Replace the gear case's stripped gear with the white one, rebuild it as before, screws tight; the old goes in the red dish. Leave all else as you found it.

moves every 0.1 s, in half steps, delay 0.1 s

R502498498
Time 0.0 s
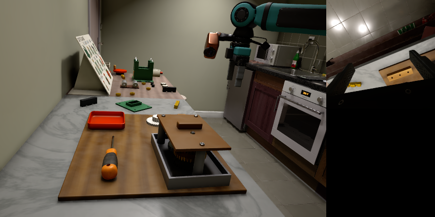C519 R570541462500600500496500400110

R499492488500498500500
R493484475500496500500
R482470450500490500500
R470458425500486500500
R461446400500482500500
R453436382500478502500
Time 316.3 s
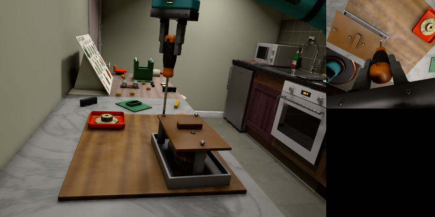C519 R506515401498600499423500564033

R502484500500552498500
R502482500500480500500
R504484500500420500500
R504494498500382500500
R502496498500368500500
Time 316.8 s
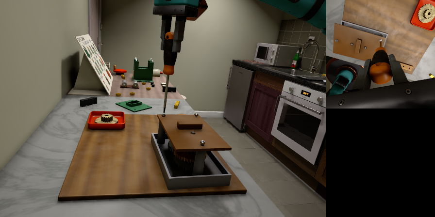C519 R506513401499600498427500569033

R502498498500366502500
R502496500500364502500
R504496500500364502500
R504496500500364502500
R504498500500364502500
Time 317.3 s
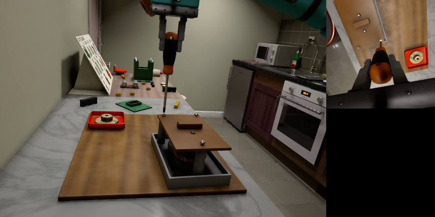C519 R505513401501600498403500476033

R504498500500364502500
R502498500500364500500
R502498498500364500500
R502498498500364500500
R502496498500364500500
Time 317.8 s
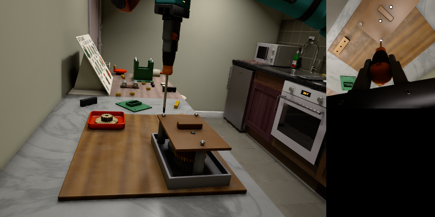C519 R505513401502600500467500405033

R504496500500364500500
R502496500500364500500
R502498500500364500500
R502498500500364500500
R502498500500362500500
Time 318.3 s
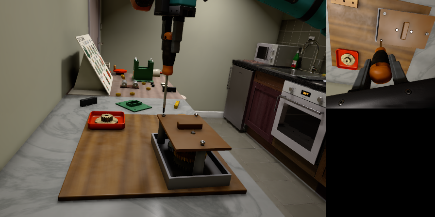C519 R506513401501600501562501422033

R502498500500362498500
R502498498500364498500
R502498498500364498500
R502498498500364500500
R502496500500364500500
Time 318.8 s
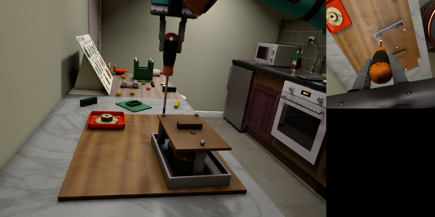C519 R505513401500600501599500511033

R502496500500396500500
R502498500500438500500
R502498498
hold
hold
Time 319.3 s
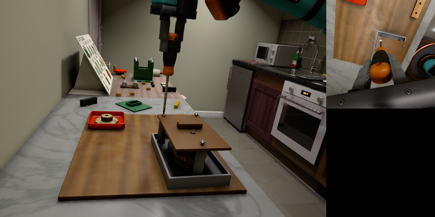C519 R505513401499600501578500563033

hold
R502498500502500500500
R502502500
R502506500500506500500
R502510498500518500500
R504506500500556500500
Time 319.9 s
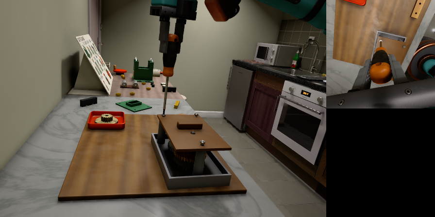C519 R505514401499600501579500562033

R504502498500596500500
R502502500500626500500
R502502500500638500500
R502502500500642500500
R502502500500642500500
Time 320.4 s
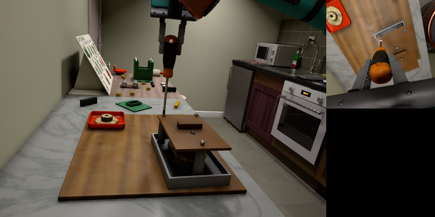C519 R505515401500600502600500492033

R502502500500642500500
R502502500500642500500
R504502500500644500500
R504502498500644500500
R504502498500644500500
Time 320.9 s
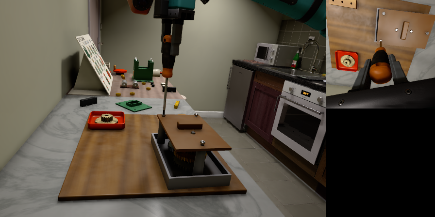C519 R506515401502600500543500410033

R502502498500642500500
R502502498500642500500
R502502498500642500500
R502502498500642500500
R502502498500642500500
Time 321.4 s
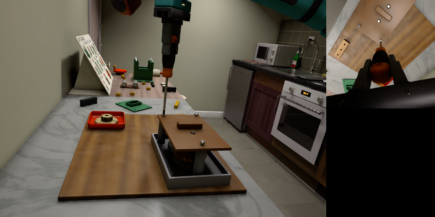C519 R506515401501600499444500417033

R502502498500642500500
R502502498500644500500
R500502500500644500500
R500502500500644500500
R500502500500642498500
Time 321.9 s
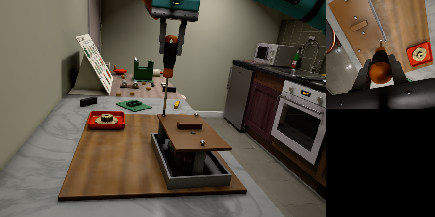C519 R506515401499600498400499507033

R500502500500642500500
R502502500500638500500
R502494500500602500500
R502484500500552500500
R500482500500480500500
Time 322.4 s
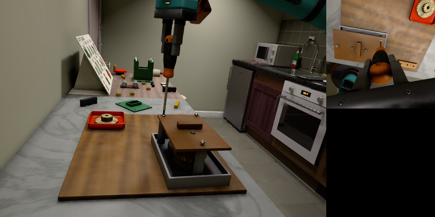C519 R506515401498600499446500584033

R502484500500420500500
R504494498500382500500
R504498498500368500500
R504498498500366502500
R504496500500364502500
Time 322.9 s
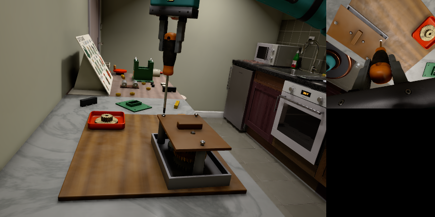C519 R505513401500600498407501536033

R502496500500364502500
R502496500500364502500
R502496500500364500500
R504498500500364500500
R504498500500364500500
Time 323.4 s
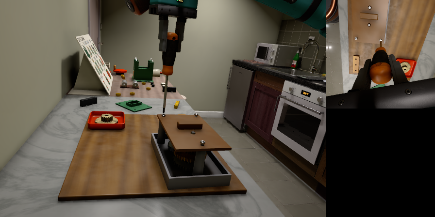C519 R505513401501600499420500441033

R504498498500364502500
R504496498498364502500
R502496498498364500500
R502498500500364500500
R502498500500362500500
